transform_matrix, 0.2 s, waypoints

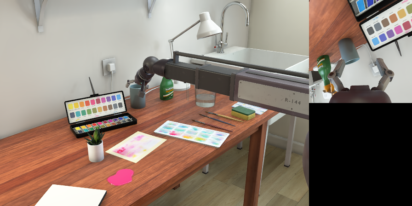R 831 -389 141, 57 -41 -71, 79 51 34, 70. Camera 296 933 613, 30 -89 -36, -95 -31 -2
matrix: -0.220 0.792 0.570 0.831 0.758 0.506 -0.411 -0.389 -0.614 0.342 -0.711 0.141; gripper: 0.070

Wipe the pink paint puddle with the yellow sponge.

matrix: -0.020 0.828 0.560 0.784 0.876 0.285 -0.389 -0.414 -0.481 0.483 -0.731 0.137
